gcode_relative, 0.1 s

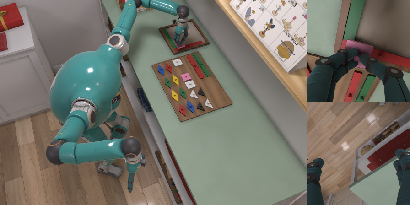R 407 -452 247, 0 0 -100, 0 100 0, 126, tips 0 -75 146, 12 74 147, -12 74 147. L 395 520 73, 0 -1 -100, 63 78 0, 2, tips 0 10 146, 12 -9 147, -12 -9 147. Base. Camera 620 -884 1443, -16 54 -82, 96 26 -1

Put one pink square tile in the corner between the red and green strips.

T2 G91 G1 X-3.2 Y10.7 Z-3.0 A-0.1 B0.0 C-0.2 S0.2
